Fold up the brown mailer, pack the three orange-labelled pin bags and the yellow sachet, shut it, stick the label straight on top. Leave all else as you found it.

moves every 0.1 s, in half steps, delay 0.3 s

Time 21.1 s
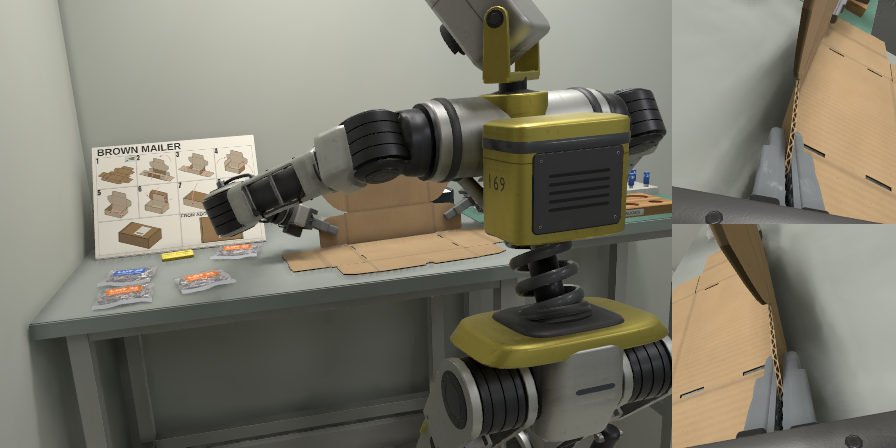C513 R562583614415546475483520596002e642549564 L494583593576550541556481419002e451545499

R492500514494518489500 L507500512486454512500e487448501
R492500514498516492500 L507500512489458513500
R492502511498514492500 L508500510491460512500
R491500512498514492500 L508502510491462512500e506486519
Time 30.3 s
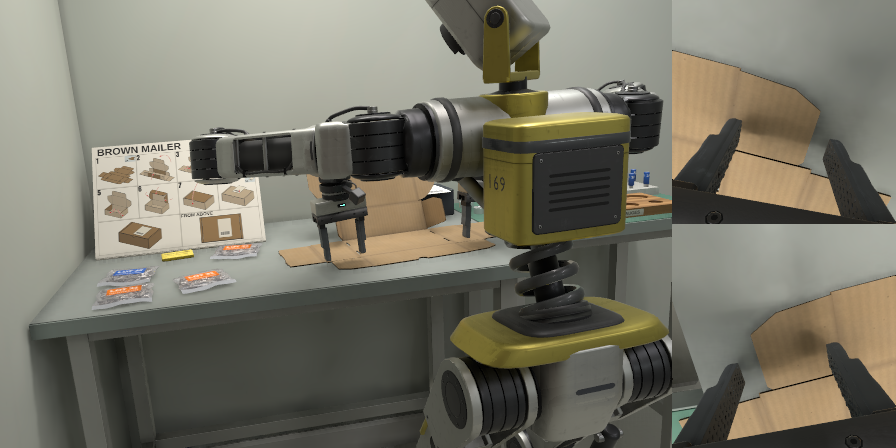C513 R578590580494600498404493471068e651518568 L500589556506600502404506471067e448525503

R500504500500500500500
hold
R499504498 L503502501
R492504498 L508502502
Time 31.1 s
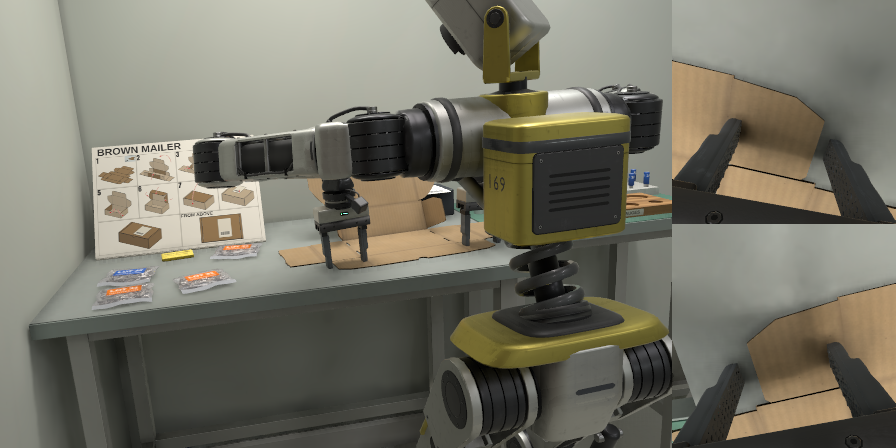C513 R577592579496600499404496471069e649519568 L501592556504600501404505472068e449526505

R492502498500502500500 L508500502500500500500
R492498498504500486500 L508496502495500512500
R492492498506500474500 L508490502491500525500
R491486496508500473500 L511484503493500529500
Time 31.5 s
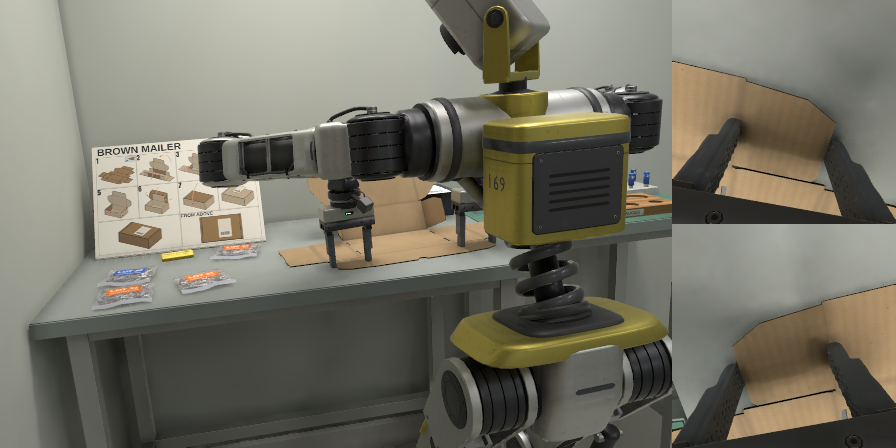C513 R575592579497600499404497471069e646519569 L502592557503600501404503471069e450526507

R488480495507500476500 L514480504495500523500
R483472494504500486500 L519472505496500514500
R476466493503500496500 L523466508
R472468490 L527466508
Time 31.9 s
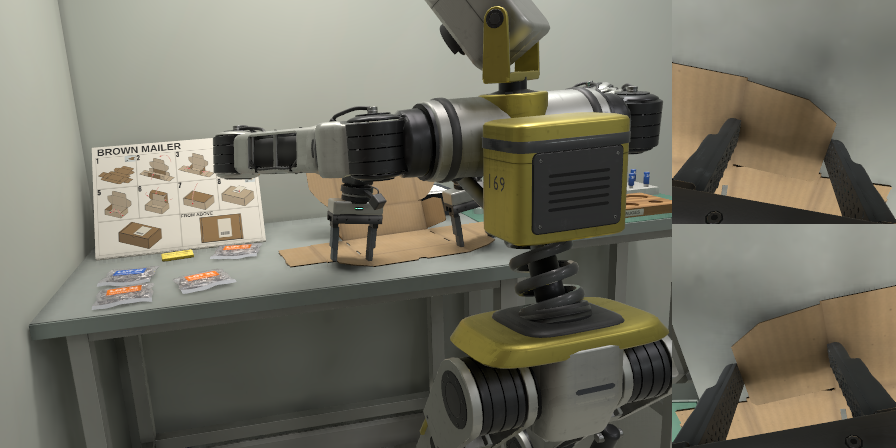C513 R575589579518598505406519472070e634516572 L503589557482598495406481472069e456524516

R470472491 L530472509501502497500
R477484492497500504500 L522486506
hold
hold
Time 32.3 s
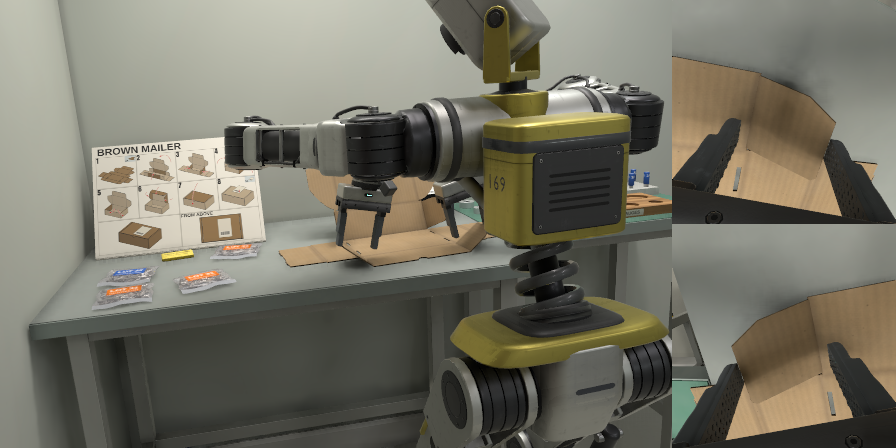C513 R571582577521597507407523472070e629512573 L507582558479597494407478472069e460521521

hold
R508498502491500530500 L492498498509500470500
R522496506484500554500 L478494494516500446500
R530502509482500563500 L470502491518500437500e420518375
R527510508481500561500e631540448 L472512490518500437500
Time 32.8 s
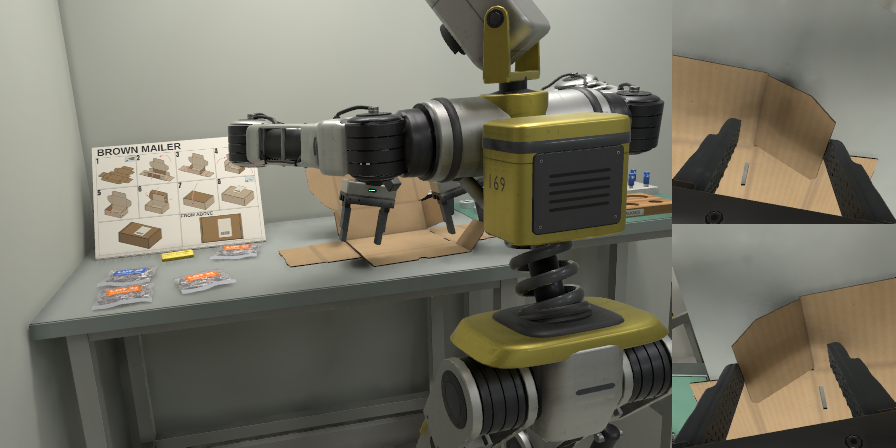C513 R570581577519598506406520472070e634513572 L508581559481598494406480472069e457521517

R522520506481500561500 L478520494516500438500
R512524505485500559500 L487524498518500442500
R496516500496504546500 L505514504521496459500
R479500495508510530500 L520500507523490480500
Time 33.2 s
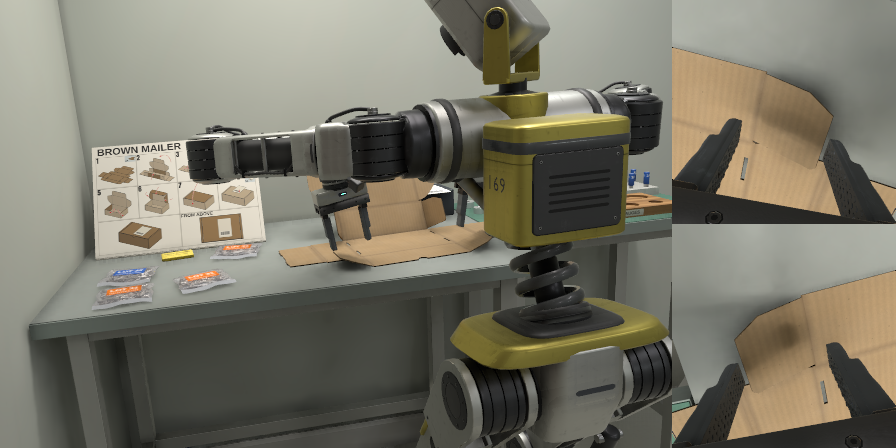C513 R576582579473596492408472472068e662522562 L502582557527596508408528473067e444526492

R476494493524516514500 L524494507528484501500
R480496493535520501500 L519494505532480517500
R482500492537518496500 L518500504529480523500
R484506495534516495500 L516508505525482525500
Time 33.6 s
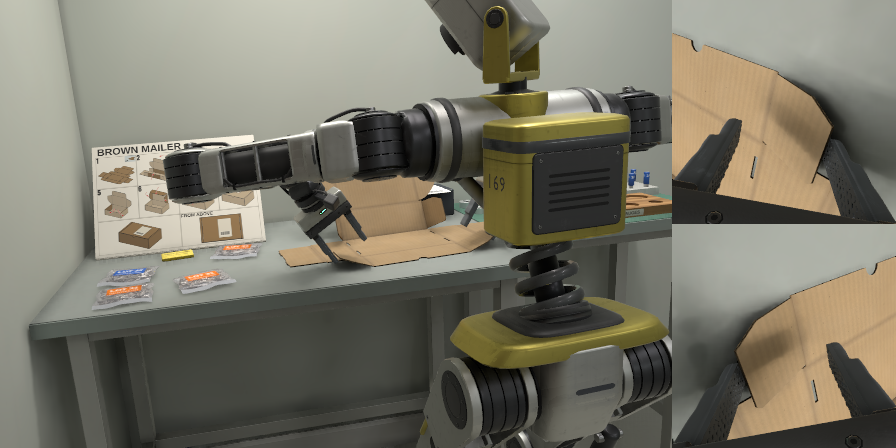C513 R574584579446584494419446476068e671527555 L504584558548584525419554476068e441528481

R485510497533516493500 L515512506523484526500
R486510496532516492460 L512510505522486522460
R492506498520510496460 L508504502514492513460
R496502502506504499460 L504500503506496503460
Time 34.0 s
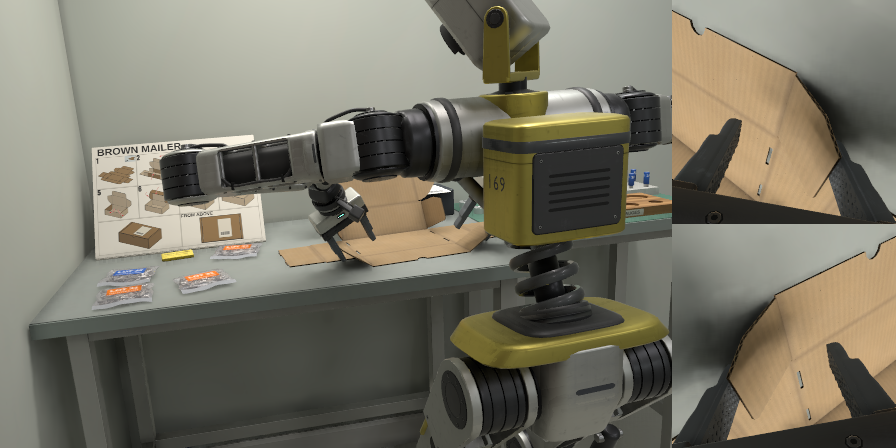C513 R571585577449583524414455474068e668528557 L507585558528583548414544475068e442530482

R501500502500500500471 L501500502501500502465
hold
L500500500500500500500
hold
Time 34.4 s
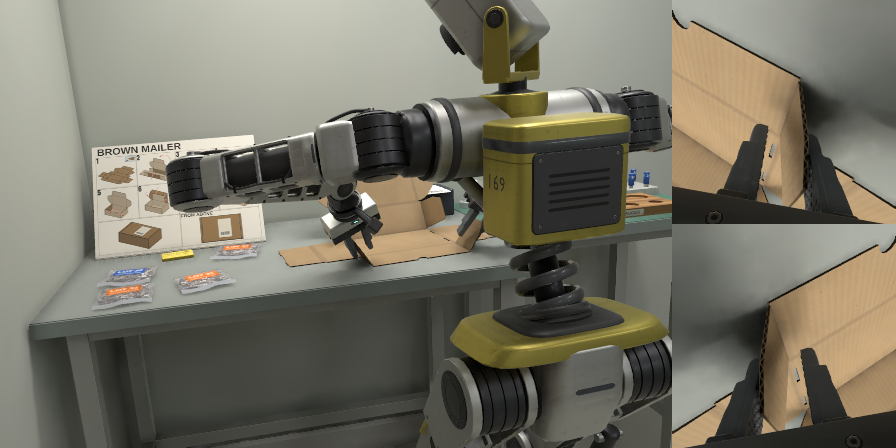C513 R569586577453581537412461474011e666530558 L509586559519580556412539473011e442532484

hold
R501500506481502506500 L496498505486498483500
R503496510459504513500 L490496508472496465500
R502496512451506515500 L491494509469494460500
R502496512451508515500 L491494509467492461500
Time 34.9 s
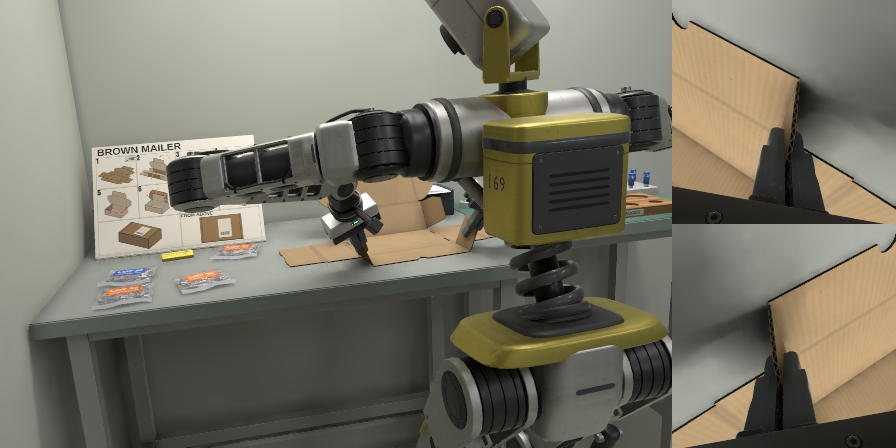C513 R569585577453581535412460475002e667529557 L509586559520581555412540473002e442531483

R502498512451510515500 L491496509467490461500
R502498512451514515500 L491496509467486461500
R502498512450516514500e496508502 L493496508468484463500
R501498511452518513500e495510503 L495496507466482464500
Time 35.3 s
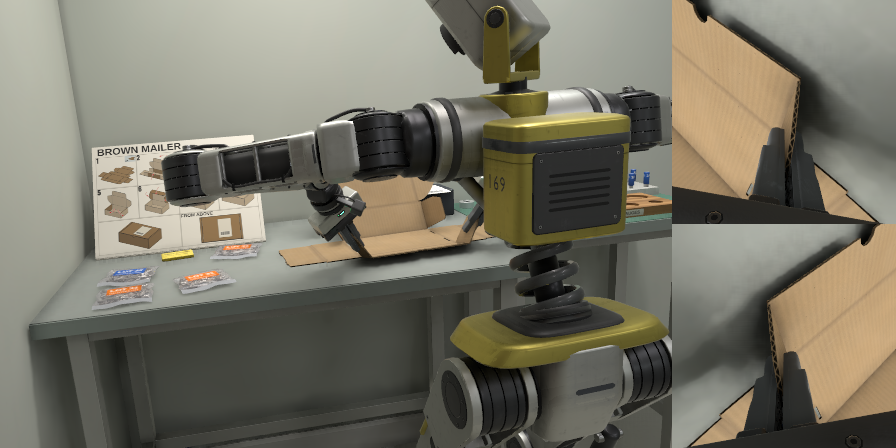C513 R570584580443582508418443496002e670527555 L507584561544582537429557459002e442529482

R500500509454520512500e495512503 L495498507467480466500
R500500509453522510500 L495500507467476466500
R500500509455524509500 L497500506466474468500
R499502507454526507500 L497500506466474471500
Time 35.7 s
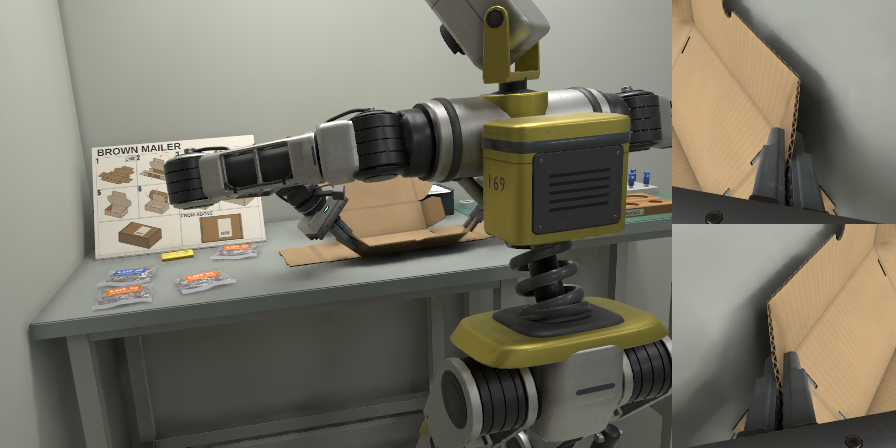C513 R570583582433573486426438527002e669530556 L505583563563573524453562437002e442531484

R499502507455528505500 L497500506464472472500e502504504
R499502507455528502500 L497502506465472474500
R498504505455528502500 L498502505464470476500
R498504505456530499500 L498502505462470477500
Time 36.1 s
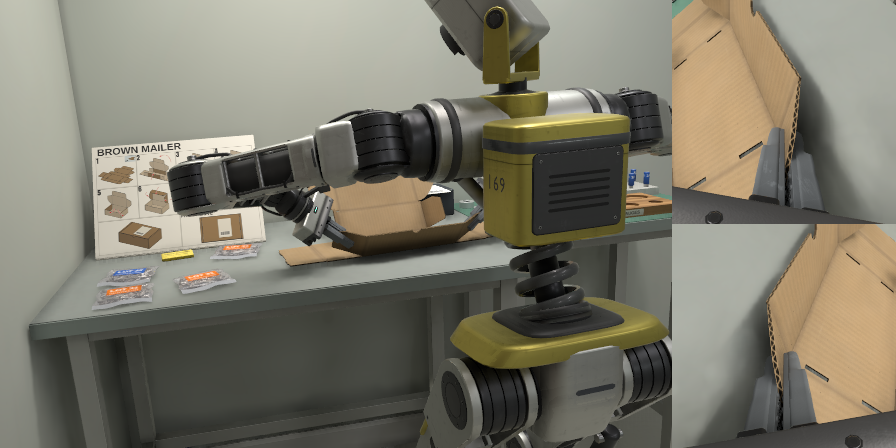C513 R571583584425561475439448559002e669534555 L503583564577561520480552417002e443534485

R498502505457532496500 L498500505462468480500
R498502505458532494500 L500500504461468483500
R498502505458532491500e503490501 L502502504460468486500
R497502504459530488500 L500502504458470487500e497488499
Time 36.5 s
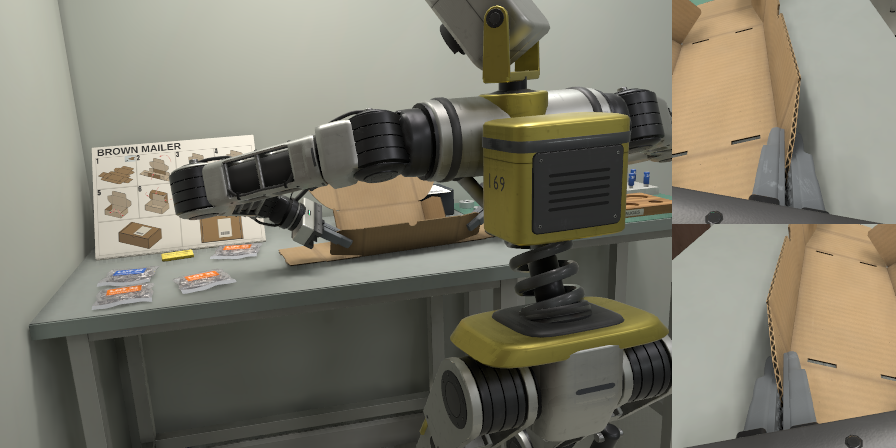C513 R571582586418551474455471584002e669536554 L502582565583551523508529405002e443535485

R496502505457528485500 L501502506457472489500
R497504506456526483500 L501502506454474491500
R497504506457524480500 L501502506453476494500
R494502506459524479500 L500502509453476494500
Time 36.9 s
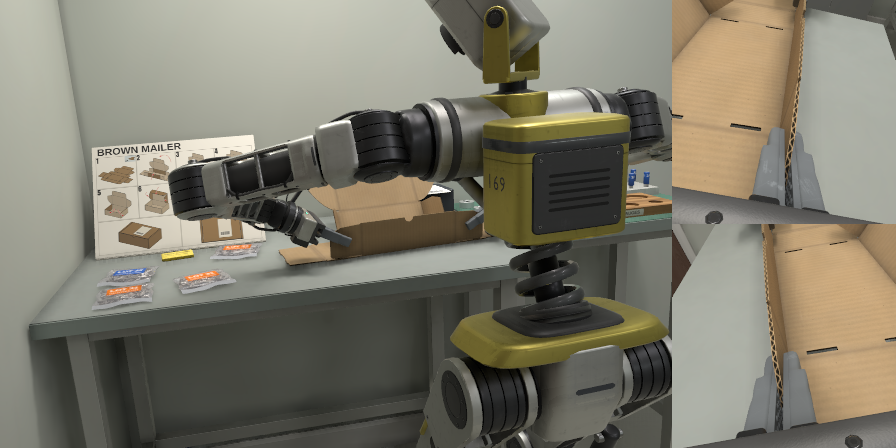C513 R571582587415548478476502597002e670534554 L502582567583548528533498405002e443534484

R494502506460522477500e483476519 L500502509452478497500
R495504507459522475500e479474521 L502504508452478499500
R495506507458520473500e472474524 L502504508450480500500
R495504507459518472500e471484523 L502504508450484500500
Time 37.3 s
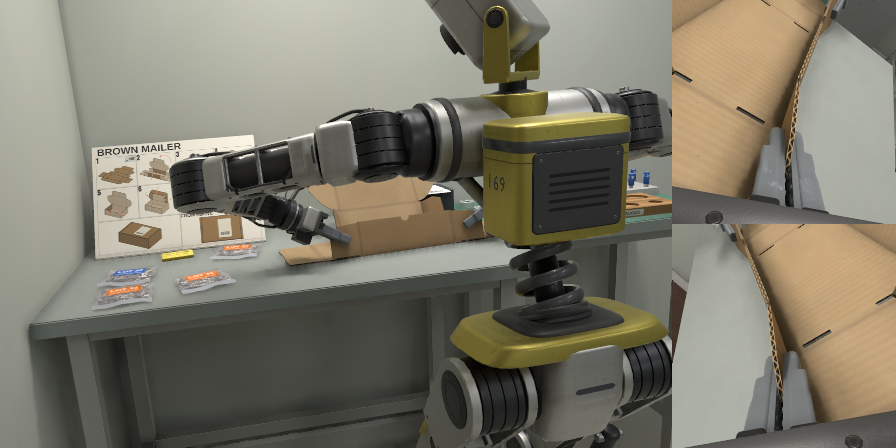C513 R570583589418552478497535594002e667531557 L501583569581552526548465420002e443532487

R493506508458514470500e463496525 L501506511450486500500
R494506510458512470500e459496525 L501506511448488501500
R494508510458512470500 L501506511448490501500
R493508508461510471500 L502508508452490504500
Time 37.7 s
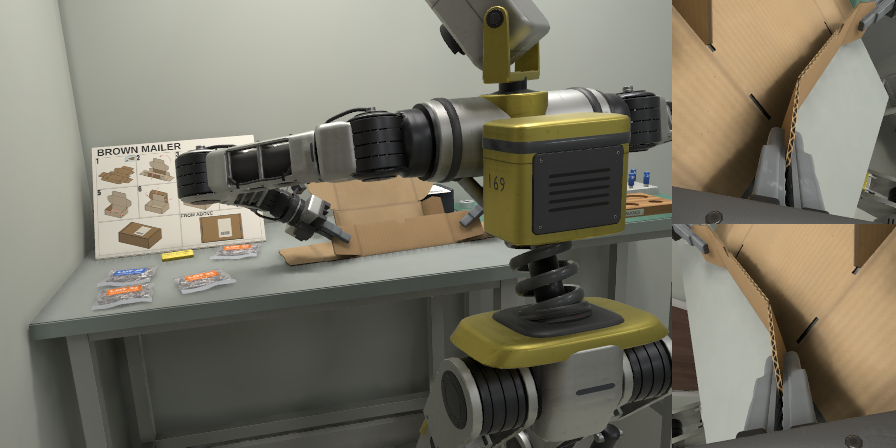C513 R569583590424559472519561577002e661528562 L501583571579559517558439446002e445529494

R496506505476504481500e468506516 L502506504470494503500
Le506494515
hold
hold
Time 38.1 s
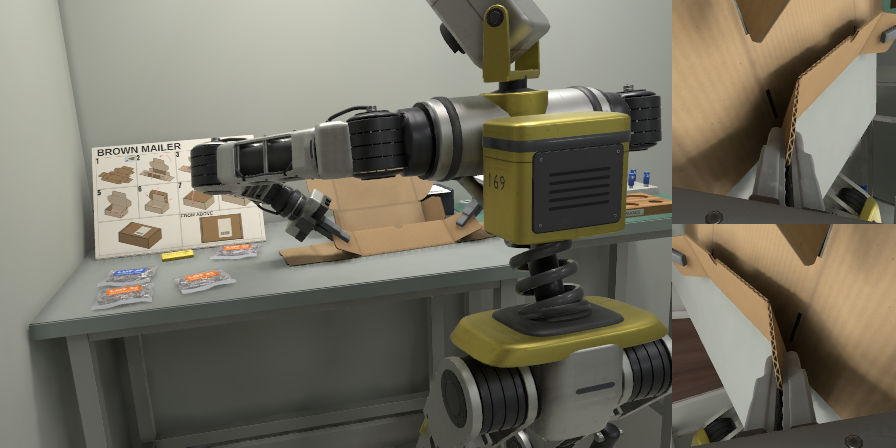C513 R568584593433563460538575554002e653527566 L501584573577564503562426475002e448528503

R502504495514494508500 L503504494518508499500
R503502489532488521500 L503500489538512499500
R504498486542486527500 L503496485547514499500
R504496486544484526500 L504494486550516500500
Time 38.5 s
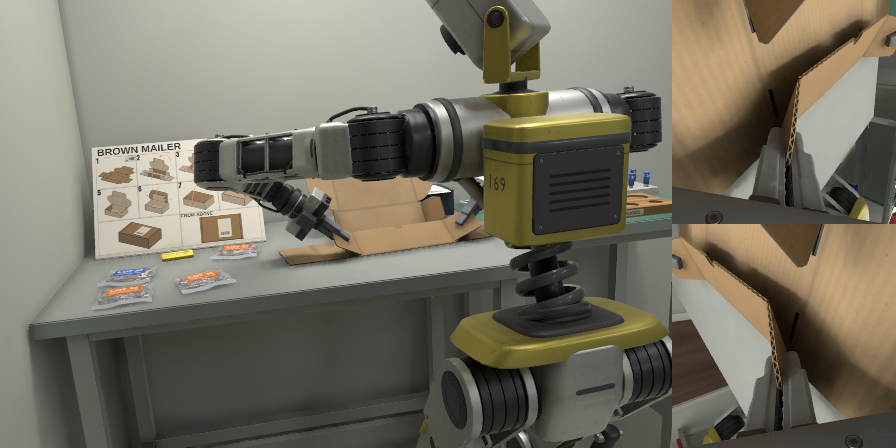C513 R568584593433563461538574555002e655528565 L501584573577564504562426474002e448527502

R503496489544484526500 L504496486550518500500
R503498489543482524500e529512477 L503498489549518502500e490506465
R503498489543478524500e523510480 L503498489548520503500e493504472
R503500489542476522500 L503498489548522503500
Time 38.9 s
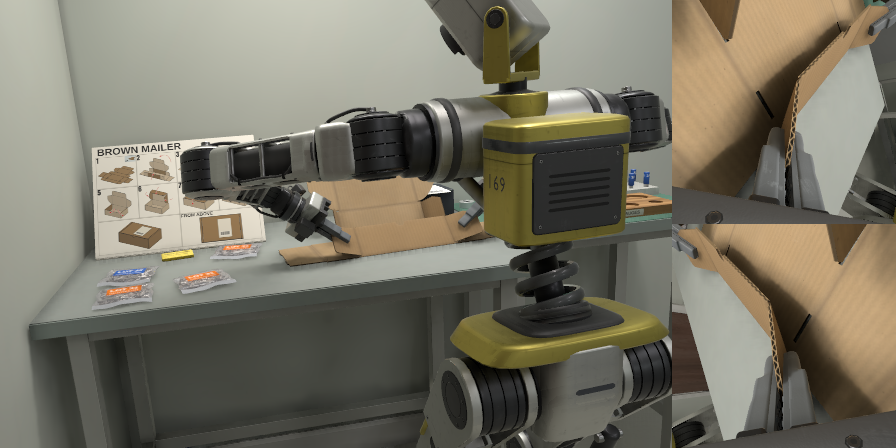C513 R569583590424559473518559579002e664532559 L501583570579559519557441443002e444530491

R503500489543476520500 L503500489547524506500
R503502489544476517500 L504500491546524509500
R501502490543474515500 L504500491544526510500
R501502490542474513500 L505502493543530511500
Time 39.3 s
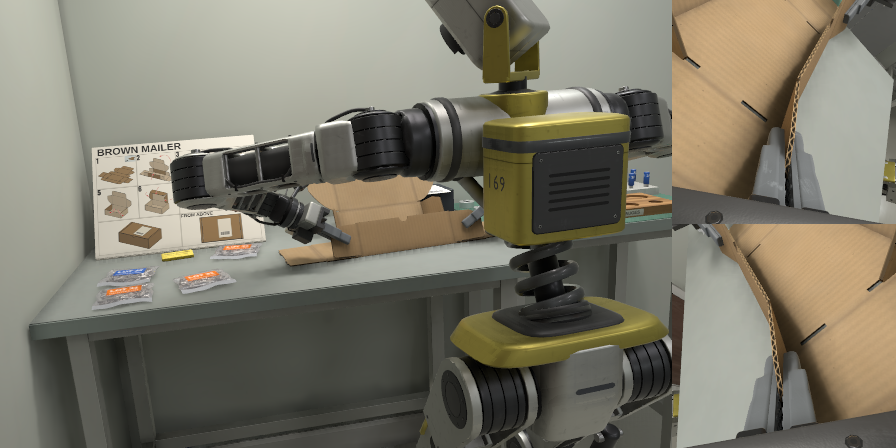C513 R570583588417552479495532595002e669535555 L502583568581552527548469418002e443532485

R500502491538474511500 L504502495536538512500
R499502494533474507500e497502504 L504500500531546515500e511502540
R499502494530474504500 L505500504528552517500
R497500495529476502500 L505498504524554519500
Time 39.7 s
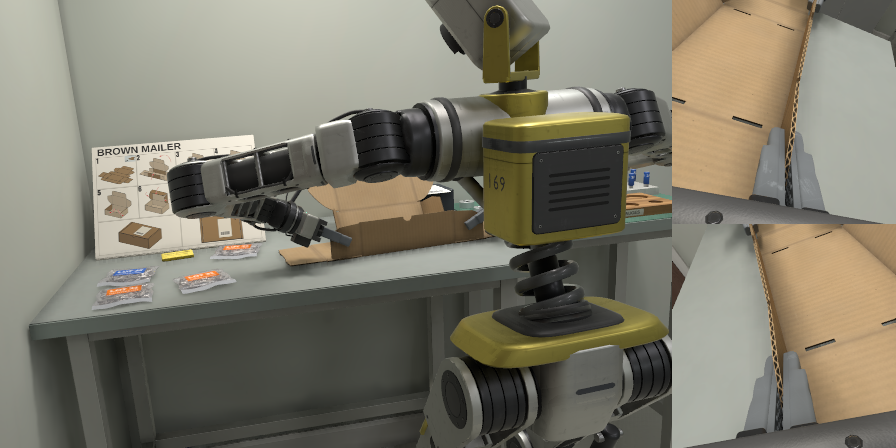C513 R571583586415548479476499597002e671538552 L502583566583548527530501405002e443535485

R497500495528476501500 L507498505522556522500
R498500496530476500500 L507498505521554525500
R498500496529478498500 L510498506520552528500
R495500496529480498500 L509496504519552531500e525476557
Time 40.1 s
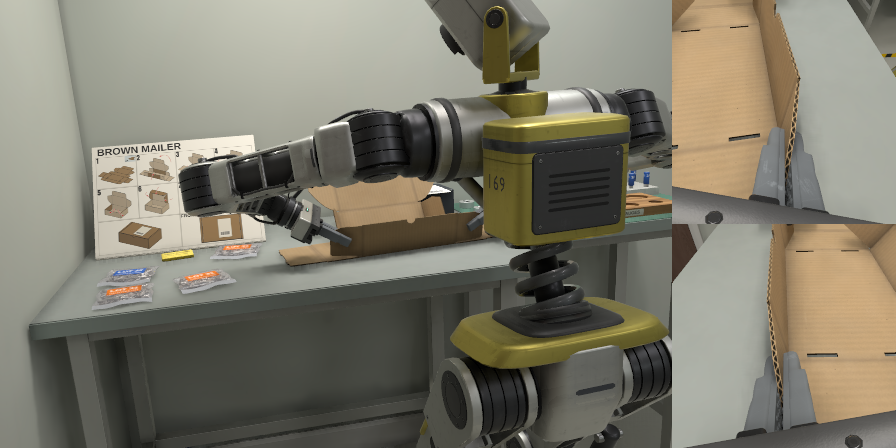C513 R571583585417550475459476588002e670539553 L502582566583555503489522403002e447535497

R495500496528482496500 L511496503517550532500e526470554
R497500495526482497500 L513498502517550534500e526470547
R498500496523484496500 L514498501514550533500e532474549
R496500497520486496500 L514498504510548535500e536470553
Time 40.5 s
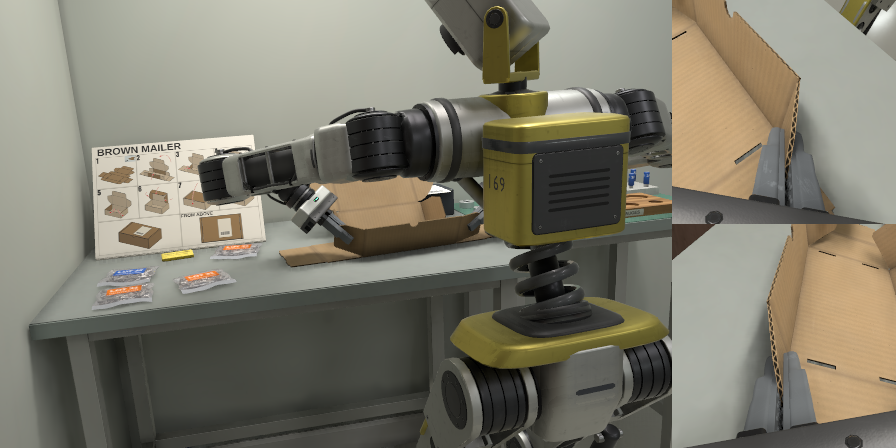C513 R571583584422556473445458572002e669538554 L504581567567572481446529421002e452531509

R496500500513488495500e493494508 L515498506503548535500
R496500500508490493500 L513500507497550536500
R496498502505490493500 L515500506494550535500
R496500502503492494500 L514502504493550536500
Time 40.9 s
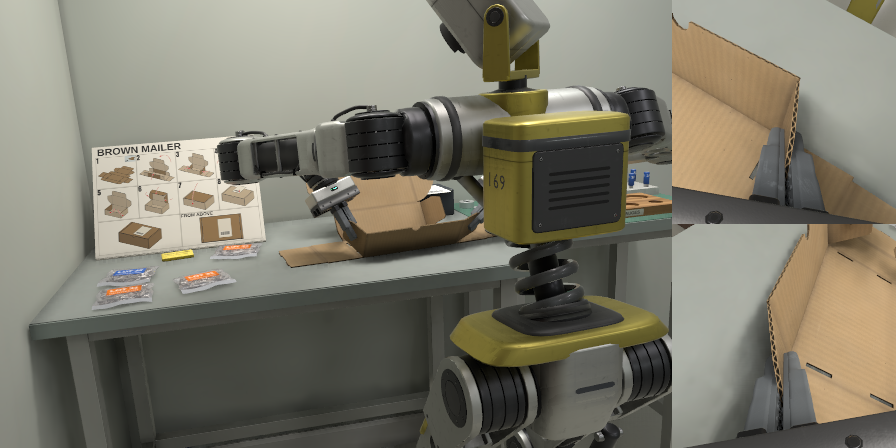C513 R571583584426562473436449557002e668537555 L507581567536588467415516450002e461524521

R496500502503492494500 L515502503493550536500e571480550
R496500502506492494500 L514504501494550538500e577462544
R496498502505490493500 L513504499494550538500e580454538
R496498502505490493500 L512506498493550536500e581460531
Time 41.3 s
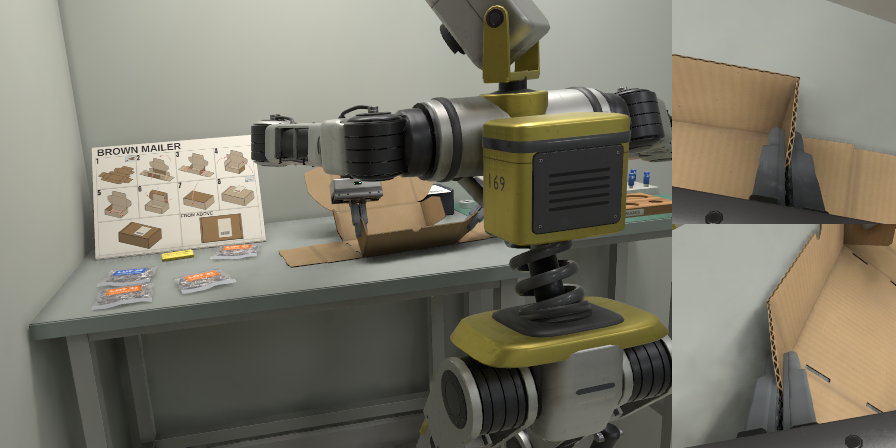C513 R571582584432567470429450550002e665535558 L510580568496590456401489487002e476520534

R496500502503492494500 L512506498493548536500e578478525
R498500501504492495500 L510506497493546533500e564492517
R498500501503496496500 L506504499497528520500
R498500501502496495500 L500500500500506504500
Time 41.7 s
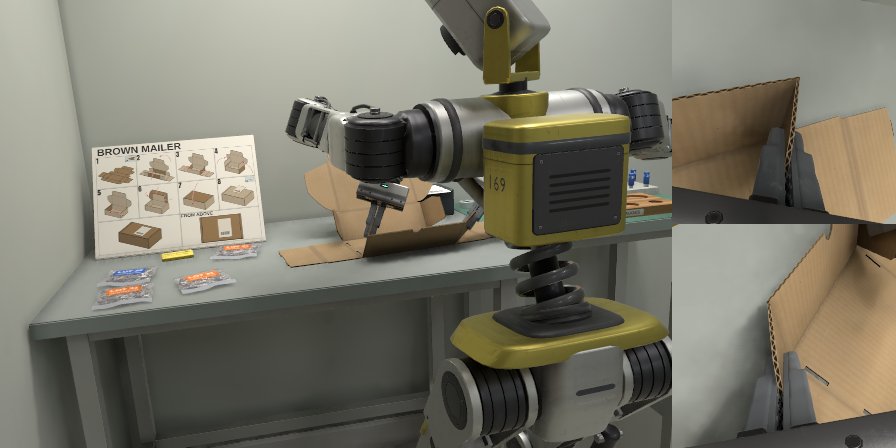C513 R570582584437571468423452543002e662534560 L514581568455580460411462525002e494512541

R495498503505480484500 L495498503506482485500
R490496503508464473500 L490496503510464472500
R488496502509456467500e418466545 L486496503511456466500
R488496502510454465500 L486496503511456466500
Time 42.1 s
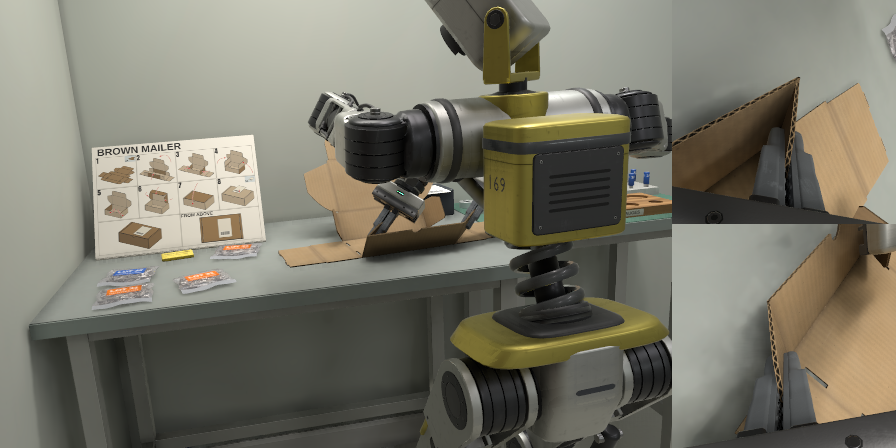C513 R570582584442574466419454537002e658533563 L515582567441573466420454538002e496512542

R487498501510454465500 L486498503511456466500e431498470
R487500501511456466500 L487498501511454466500e427500463
R487500498511456466500 L486500499511454466500e426504457
R486502496509456467500 L487500498511456466500e425522450
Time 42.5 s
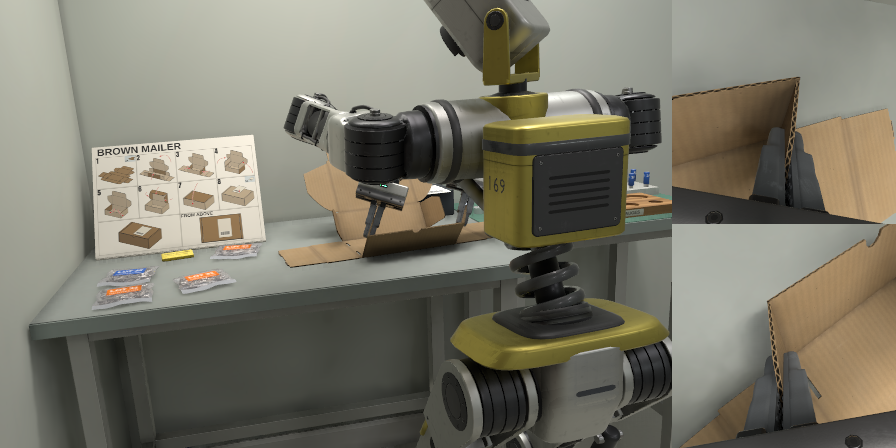C513 R567581584476587458403475504002e639526571 L512581568474587458404474506002e481512536

R486502496508456466500 L486502496509456467500e429524446
R485504494508454466500 L486502496509456467500
R487504493509456467500 L488504495511456466500
R488506491509456467500e418474484 L487504493511456466500
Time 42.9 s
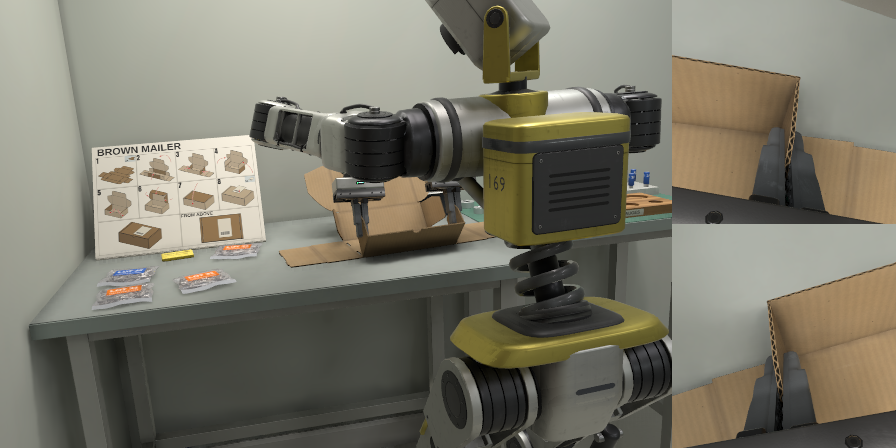C513 R564580584513592463405502470002e619521573 L509580568512592463404501470002e465515525

R490506490509456467500e415460478 L489506492511456466500
R491506491509456467500e422474475 L491506491509456467500
R491508491509454467500 L491506491509456467500
R491506491510458469500 L492506490509460470500
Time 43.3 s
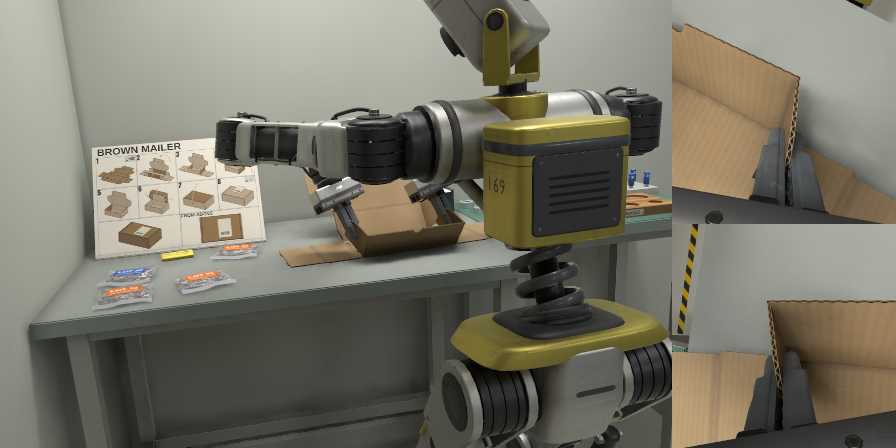C513 R561581583547586481425528440002e600516570 L506581566546586480424527441002e452521510

R494504494505474481500 L494504494505476481500
R499502498501496497500
R506500506493520516500 L502500504495504503500
R508496510486540528500 L503498505492510507500
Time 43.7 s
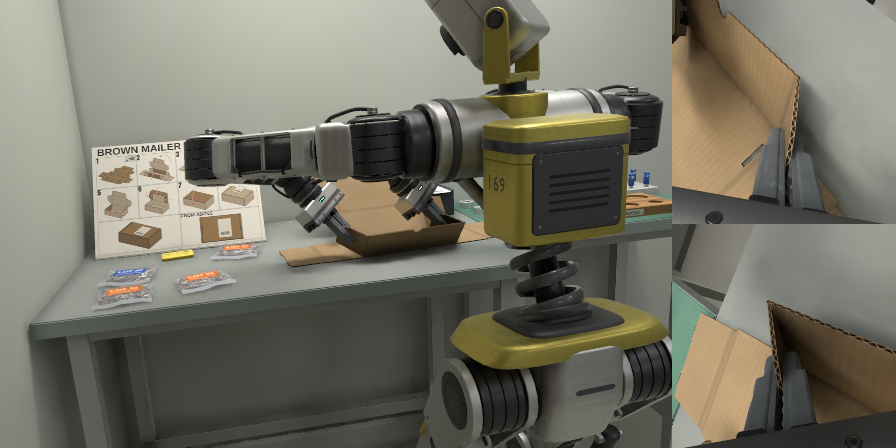C513 R559582581569572505456547424002e588516565 L504582564568573505454547424002e445526495

R509496513484548534500 L503498505492512507500
R511498512484550534500e570500523 L503498505492512507500
R510500510484550534500e569504521 L502498504492512507500
R512500509485550531500e578510516 L501498506492512507500
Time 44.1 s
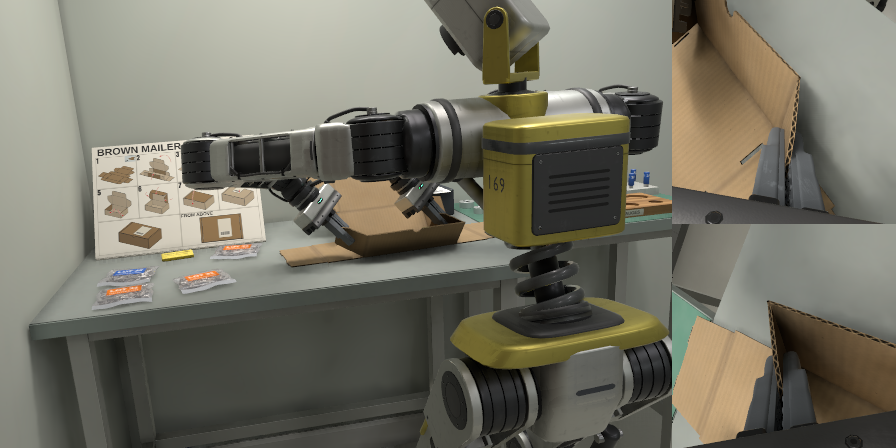C513 R560581582558581488436535431002e597517569 L504582565566575499451543424002e446525499

R511502508482552530500e574516514 L501498506489514506500
R512502509481552527500 L502500508487514505500
R510504510477550524500 L503500510481514503500
R510504510472550520500 L502500512476516502500
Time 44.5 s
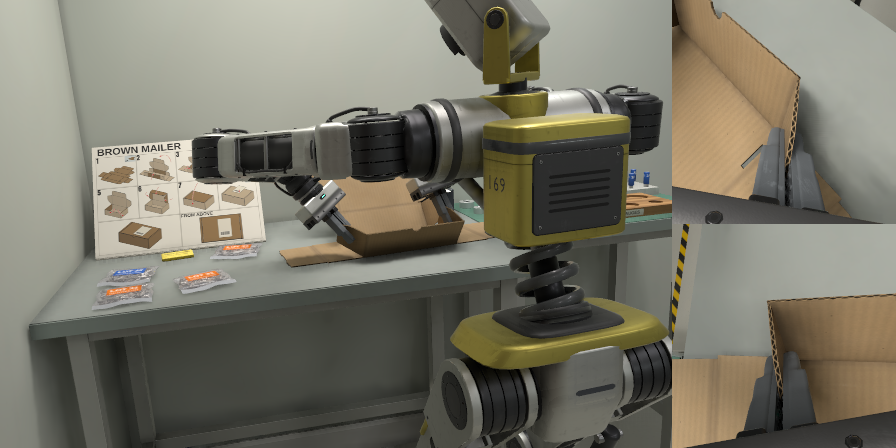C513 R563580585526588461409509459002e613518573 L505581566562578488442536427002e450524506

R510506510468552517500 L502502512473518501500
R509506509471548514526 L502502512475516500526
R506504506483530507500 L504500507484510500500
hold
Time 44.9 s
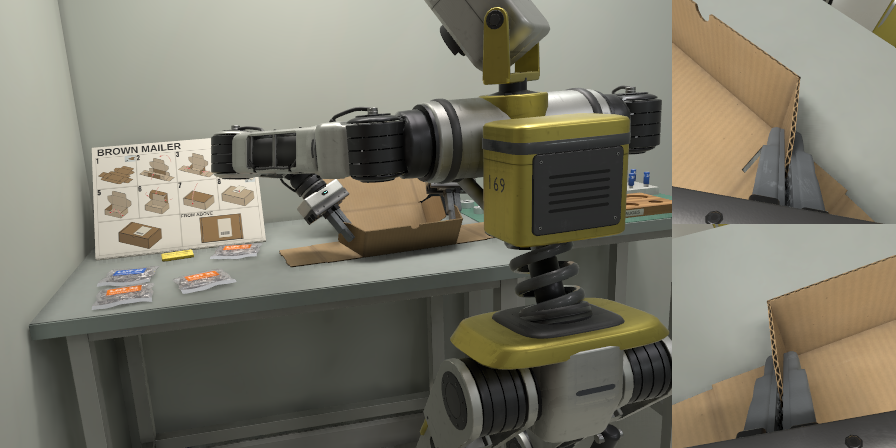C513 R565581587492580440401488498002e625526573 L505581568557576469432523430002e458525519

hold
R500500500500500500500
hold
hold
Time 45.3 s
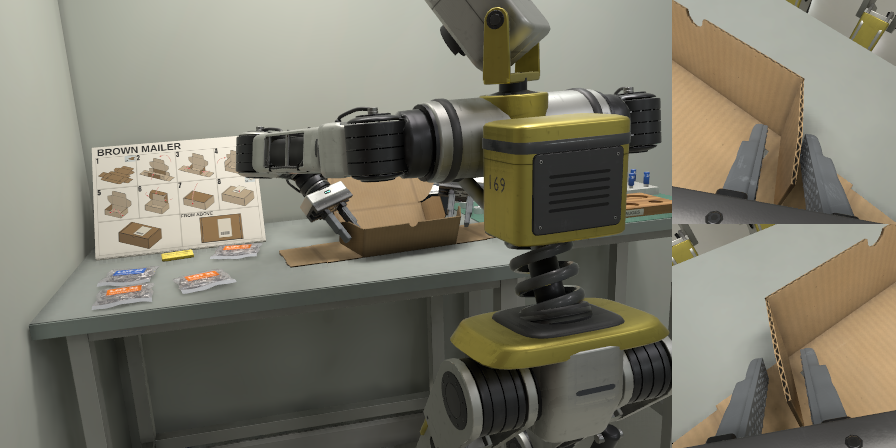C513 R566581588477572435403484517028e629528573 L505581569555572457428516433028e463526523

hold
R504482516514500497500e511470499 L488482511510500510500
R508464532529500495500 L476464522523500521500
R510456535535502492500 L472456527525498525500
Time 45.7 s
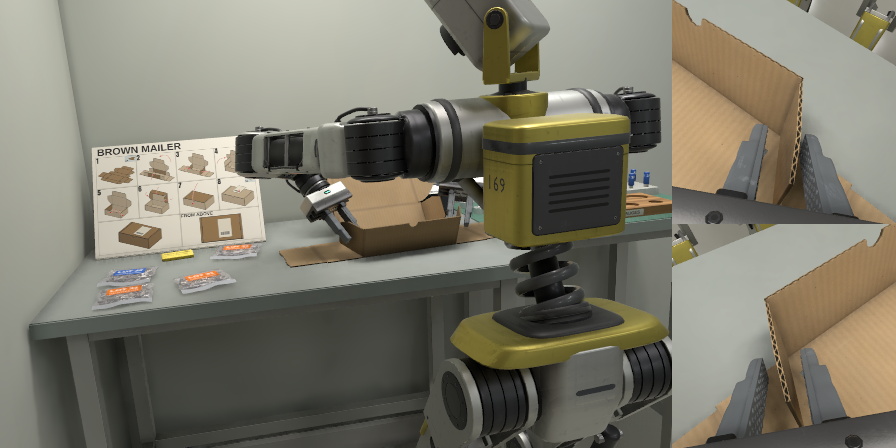C513 R566581588476572435403484518028e629529573 L505581570555572458428516433028e463526523

R508464532531506490511 L473464526521494525504
R502470529522520490500 L479472523513480523500
R496478523515534490514 L484480516506466519500e487468480
R494486517509544488500e516474496 L488486511501456518500
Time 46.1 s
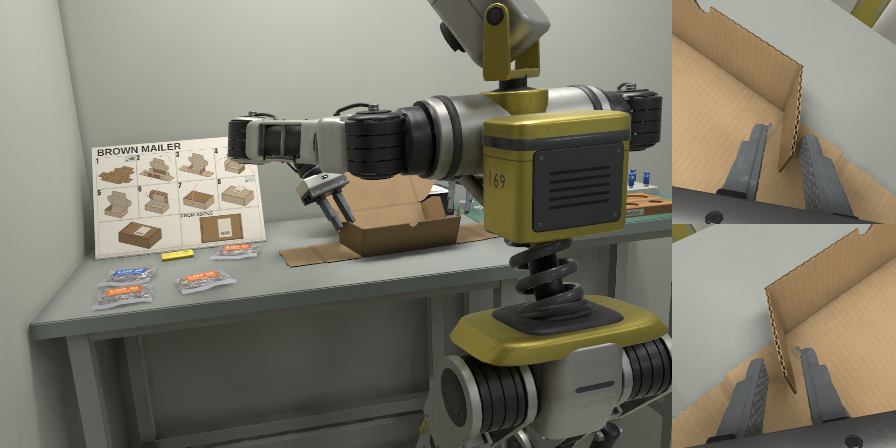C513 R568573595480586453402486516038e633518573 L500573575542586472426514434032e460517521

R492488514507550487513 L490488510498450517500
R490488515505552488500 L488488511498448517500
R493492516505552488513 L488490511497448515504
R493490516505552488500 L488490511499448514500
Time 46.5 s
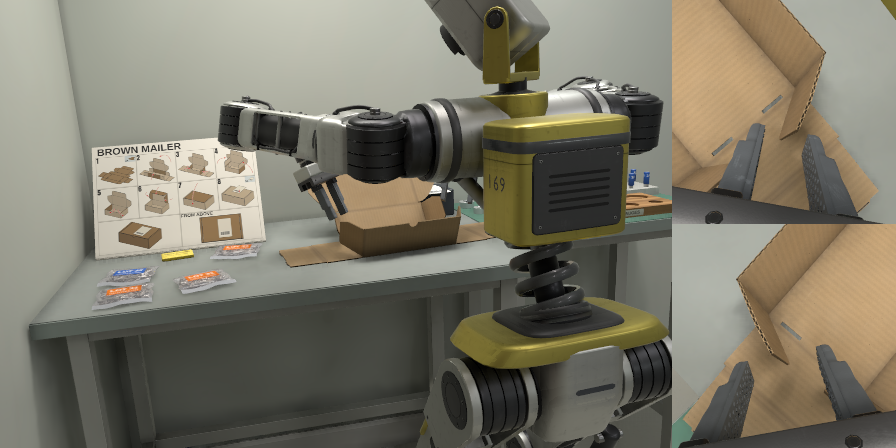C513 R567569599476592468411492545065e637513572 L497569578535592486449506414032e457511517

R493488516505552488512e502470495 L487490509498450517500
R493488516505552488500 L487490509498450517500
R493488516505552488513 L487490509498448517500e503470494
R493490516507552487500 L486490508498448517500
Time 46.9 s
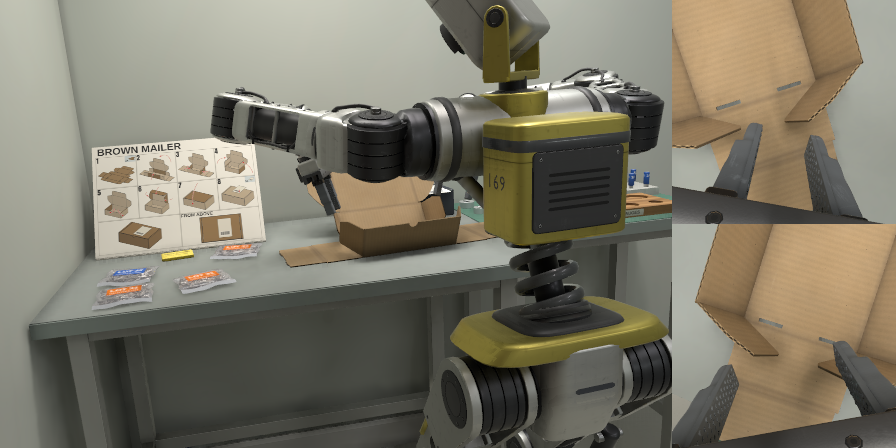C513 R565567603474595482435497576090e638508571 L494567580527596497486501401036e456507514

R493490513506548490500 L488488507499452514500
R498494508503528494500 L491494505499470510500
R499498503501510497500
hold
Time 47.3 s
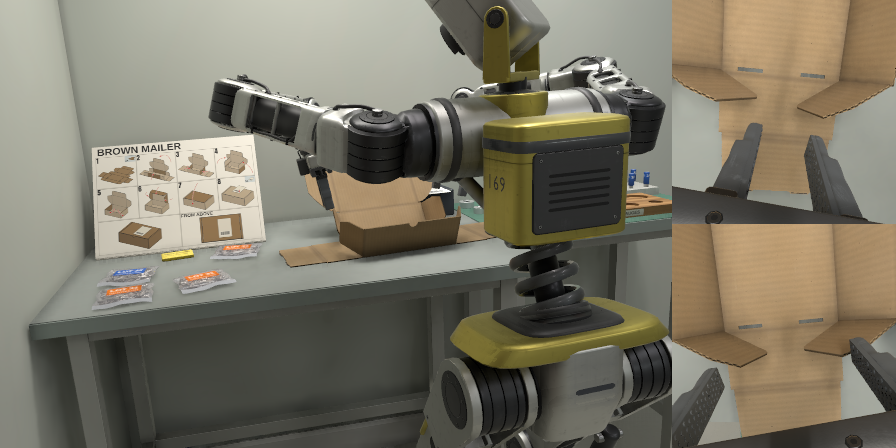C513 R564565606478597496468497595103e636503570 L491565582515599504524500403036e457502513

R500500500
hold
hold
R499516498500500500504
R499530498
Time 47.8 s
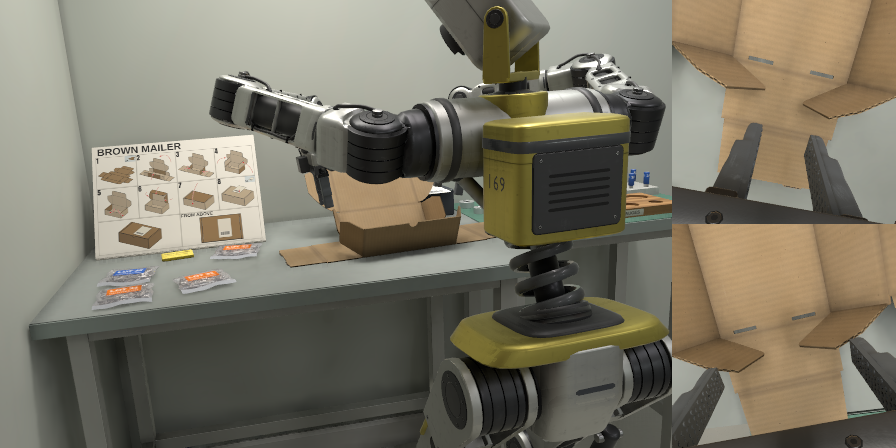C513 R564564606479598497473497596103e636502570 L490564582513599504528500404036e457501514

R501536497
R501532497
R499520498
R500514496497500499486
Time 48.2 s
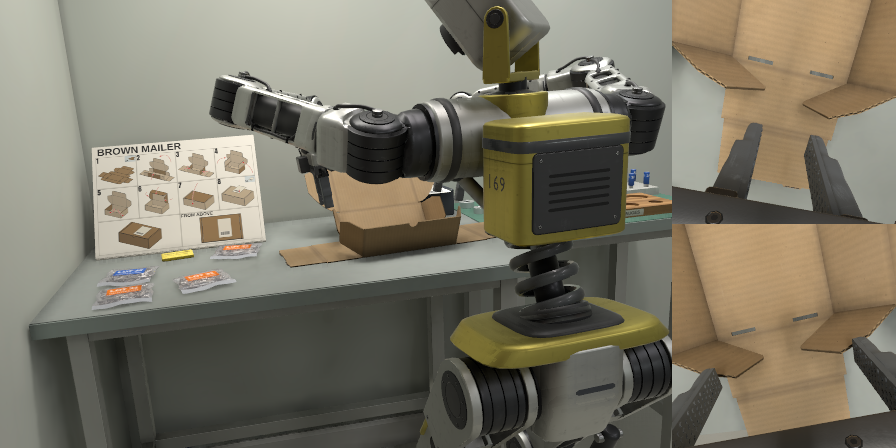C513 R564570606479598497472497596107e636505570 L490564582513599504528500404036e457501514

R500514491495498498500
R499516487494498497486
R498518485e494500501
R498516488495500498487
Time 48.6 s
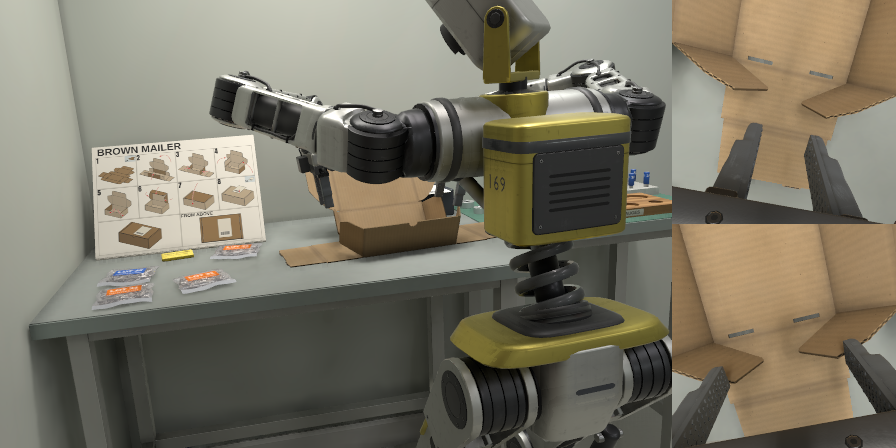C513 R564571605479598497473497596093e637506571 L491564582513599504528500404036e457501514

R496518489
R494518494497500499488
R494520494
R494520497500500500489
